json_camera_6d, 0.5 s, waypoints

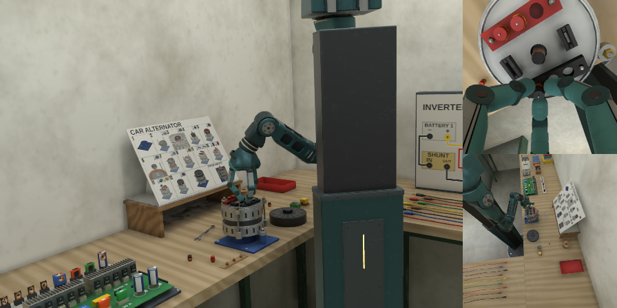R 47 137 1439, 5 98 17, 98 -1 -19, 13, tips 0 -15 152, 12 7 152, -13 8 152. Base. Camera 552, -6 -98 -18
{"arm": {"position": [0.047, 0.137, 1.439], "rotation": [0.189, -0.175, 0.966, 0.981, -0.013, -0.194], "gripper": 0.013, "thumb": [0.000, -0.015, 0.152], "index": [0.012, 0.007, 0.152], "middle": [-0.013, 0.008, 0.152]}, "base": [0.000, 0.000, 0.000]}

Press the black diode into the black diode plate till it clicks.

{"arm": {"position": [0.045, 0.115, 1.435], "rotation": [0.189, -0.175, 0.966, 0.981, -0.013, -0.194], "gripper": 0.016, "thumb": [0.000, -0.017, 0.152], "index": [0.014, 0.008, 0.152], "middle": [-0.014, 0.008, 0.152]}, "base": [0.000, 0.000, 0.000]}
